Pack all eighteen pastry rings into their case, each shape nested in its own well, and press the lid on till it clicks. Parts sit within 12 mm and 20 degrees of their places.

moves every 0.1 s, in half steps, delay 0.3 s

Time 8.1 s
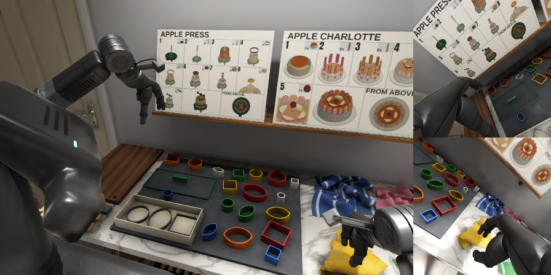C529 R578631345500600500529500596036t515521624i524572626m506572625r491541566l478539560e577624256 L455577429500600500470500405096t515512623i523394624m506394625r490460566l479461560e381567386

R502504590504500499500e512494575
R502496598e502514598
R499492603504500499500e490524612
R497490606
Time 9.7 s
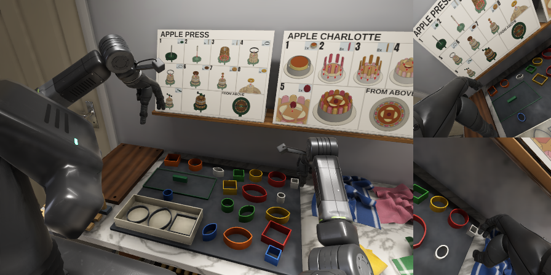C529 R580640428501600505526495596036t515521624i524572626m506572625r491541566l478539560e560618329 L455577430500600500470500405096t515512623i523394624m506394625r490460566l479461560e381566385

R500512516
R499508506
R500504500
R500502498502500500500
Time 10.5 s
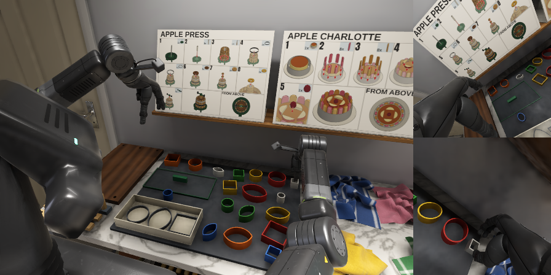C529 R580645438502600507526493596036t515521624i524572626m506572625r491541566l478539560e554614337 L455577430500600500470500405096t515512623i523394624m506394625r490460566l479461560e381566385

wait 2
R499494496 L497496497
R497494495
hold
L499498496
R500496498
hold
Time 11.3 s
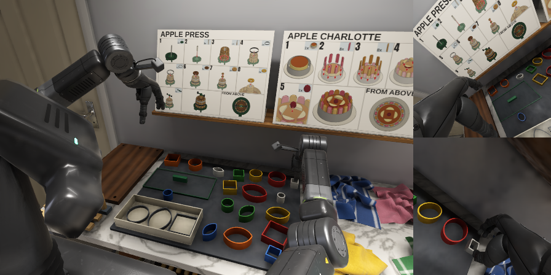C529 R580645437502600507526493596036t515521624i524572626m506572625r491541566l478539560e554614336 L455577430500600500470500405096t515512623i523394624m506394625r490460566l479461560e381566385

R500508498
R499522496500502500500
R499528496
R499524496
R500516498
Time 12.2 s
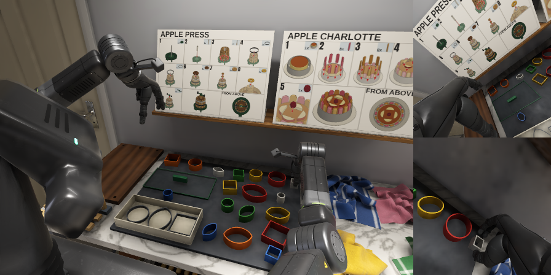C529 R580651437502600506527493596036t515521624i524572626m506572625r491541566l478539560e554617336 L455577429500600500470500405096t515512623i523394624m506394625r490460566l479461560e381566385

Rt500504500i500495500m500496500
R497500497t500505500i500494500m500495500
Rt500505500i500494500m500495500
R500500498t500505500i500494500m500495500
Rt500504500i500494500m500495500
R498500499t500501500i500498500m500499500
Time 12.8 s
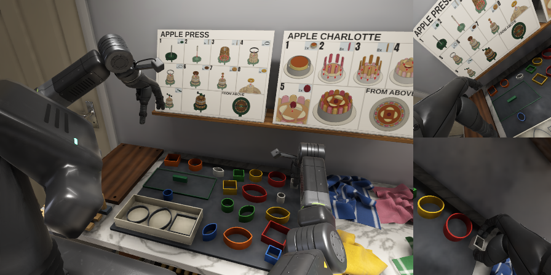C529 R580652437502600506527493596028t515525624i524567626m506568625r491541566l478539560e554618336 L455577429500600500470500405096t515512623i523394624m506394625r490460566l479461560e381566385

Rt501508498i499496499m500498499r500500499l501500499
R499496496t501515496i499494498m500495498r500500497l501500497
R500482498t502519495i498491497m499492497
R500466498r499500497l501500497
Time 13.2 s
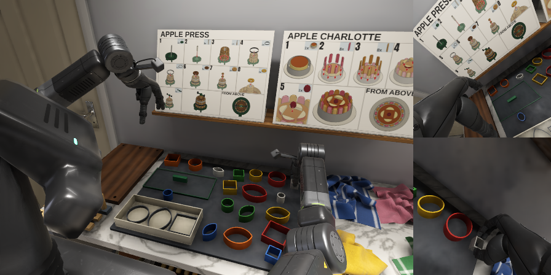C529 R580652437502600507527493596024t515525625i524564626m506565626r491541566l478539560e554617336 L455577429500600500470500405096t515512623i523394624m506394625r490460566l479461560e381566385

R495450497t502518495i499489497m499491497r499500497l500500497
R488442493r500500497
R469448483r500500497l500500498
R446458474r500501497l500501498
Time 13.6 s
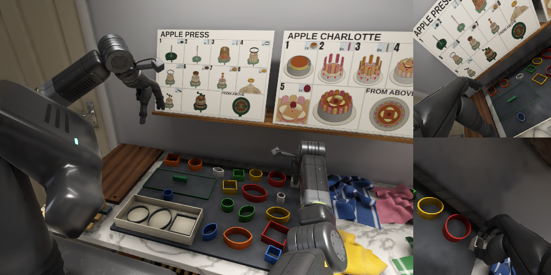C529 R580648437502600506527493596022t515527624i523564626m506565625r490540563l479539557e554615336 L455577429500600500470500405096t515512623i523394624m506394625r490460566l479461560e381566385

R423472463
R405480455500500502500r500501497l500501498e510538473
R397488451e506536476
R397488451498502500500
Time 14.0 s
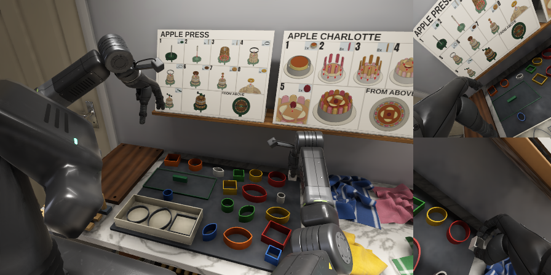C529 R574639434502600507527493596022t515527625i524563626m506565625r490540559l479540554e556617334 L455577429500600500470500405096t515512623i523394624m506394625r490460566l479461560e381566385

R395490452m500492497r500501499l500501499
R393490452
R395494452
R398496453
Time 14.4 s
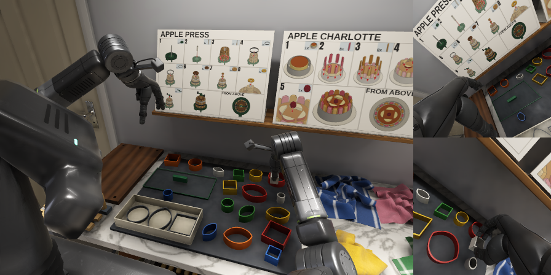C529 R551635423503600507528492596022t515527625i524563626m506565625r490541557l478541552e557626328 L455577429500600500470500405096t515512623i523394624m506394625r490460566l479461560e381566385

R398498453
R395500452499502502500
R395502452
R398504453500500500500
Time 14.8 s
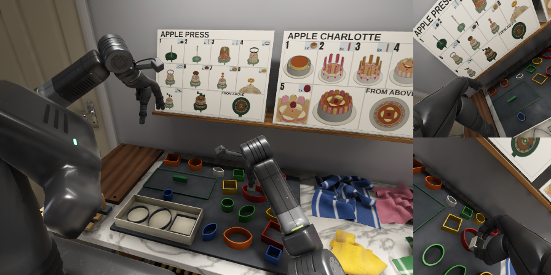C529 R529634414502600507528492596022t515527625i525563626m506565625r490542556l478542551e552632329 L455577429500600500470500405096t515512623i523394624m506394625r490460566l479461560e381566385

R397506451
R397508451
R397510451498502500500e457502525
R402510454e474480529
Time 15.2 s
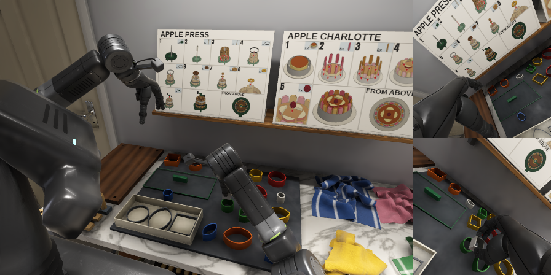C529 R507635404502600507529492595022t515527625i525563626m506565625r490542556l478542551e543636332 L455577429500600500470500405096t515512623i523394624m506394625r490460566l479461560e381566385

R414510459e483468531
R432510465e491466529
R455512476e497474519
R474512486e500484510
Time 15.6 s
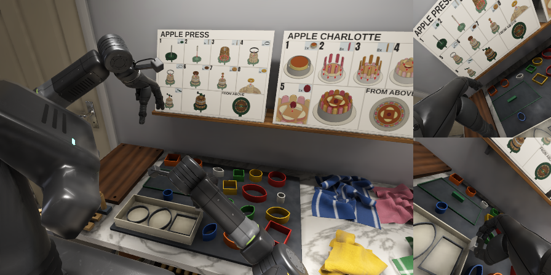C529 R486638394502600507530492595022t515527625i525563626m506565625r490542556l478542551e536634338 L455577429500600500470500405096t515512623i523394624m506394625r490460566l479461560e381566385

R490510494e505490503
R499508496e510490500
Re513488501
R501500498
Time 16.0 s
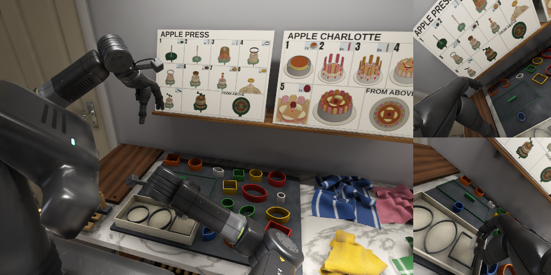C529 R477641390502600507530493595022t515527625i525563626m506565625r490542556l478542551e536629341 L455577430500600500470500405096t515512623i523394624m506394625r490460566l479461560e381566385

Re509486504
hold
Re507488502
hold
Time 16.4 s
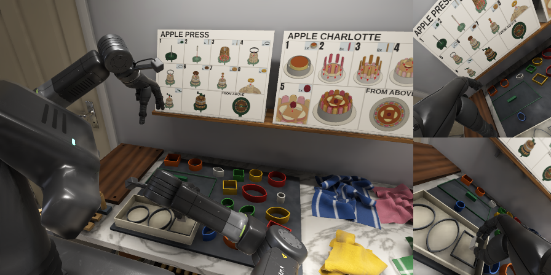C529 R477642390502600507530493595022t515527625i525563626m506565625r490542556l478542551e538627341 L455577429500600500470500405096t515512623i523394624m506394625r490460566l479461560e381566385

hold
hold
hold
hold
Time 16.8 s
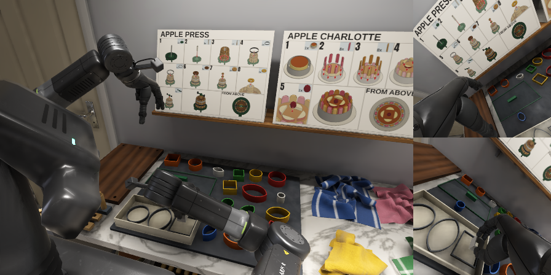C529 R477642390502600507530493595022t515527625i525563626m506565625r490542556l478542551e539625342 L455577429500600500470500405096t515512623i523394624m506394625r490460566l479461560e381566385

R501500498
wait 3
R502500500
R502504500500502500500
R500508498e504496501
R500510498500504500500e504492501
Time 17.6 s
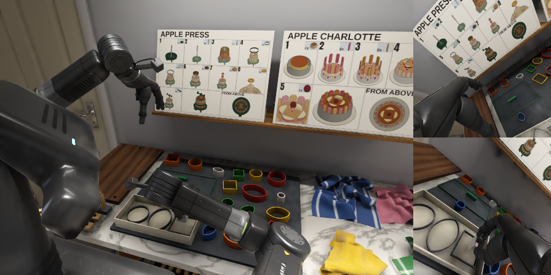C529 R477642390502600507530493595022t515527625i525563626m506565625r490542556l478542551e539626342 L455577429500600500470500405096t515512623i523394624m506394625r490460566l479461560e381566385

R500510500e504494501
R500508500t503519495i497489496r499501499e502496501
R501510498500504500500e502496501
R501510498
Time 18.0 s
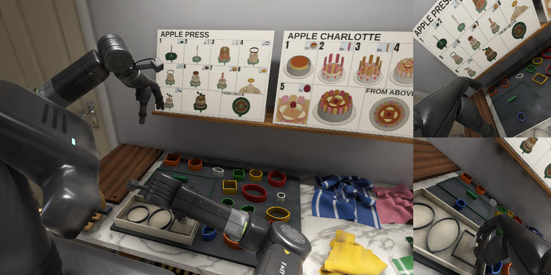C529 R477644390502600506532493595022t515527625i525563626m506565625r490542556l478542551e539625342 L455577429500600500470500405096t515512623i523394624m506394625r490460566l479461560e381566385

R500508500500504500500
R500510500
R500510498500502500500
R501510498
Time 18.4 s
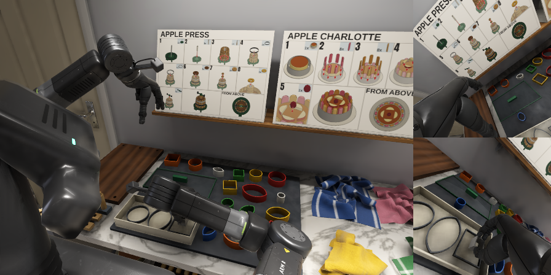C529 R477647390502600506534493594022t516527625i523563626m506564625r490543556l478542551e540625342 L455577429500600500470500405096t515512623i523394624m506394625r490460566l479461560e381566385

R500508498
R500510498
R500508498
R501504498
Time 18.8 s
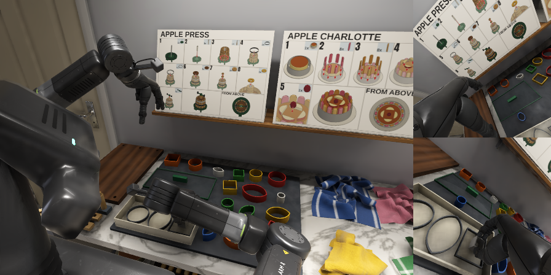C529 R477649391503600506535493593022t516527625i523563626m506564625r490543556l478542551e539626341 L455577429500600500470500405096t515512623i523394624m506394625r490460566l479461560e381566385

hold
Rt501519495
hold
Rt500512497i500493498m500495498
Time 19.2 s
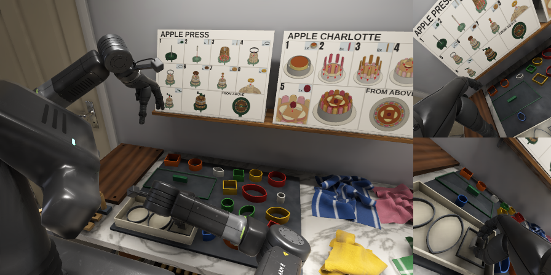C529 R477651391502600506535493593022t516527625i523564626m506564625r490543556l478542551e539627341 L455577429500600500470500405096t515512623i523394624m506394625r490460566l479461560e381566385

R501500498t500503500i500498500m500499500
Rt500499500i500501500m500501500
R501502498t500499500i499501500m500501500
Rt500498500i499502500m500502500
Rt500498500i500502500m500502500
R501494498t500494500i500507500m500506500r500499502l500499501
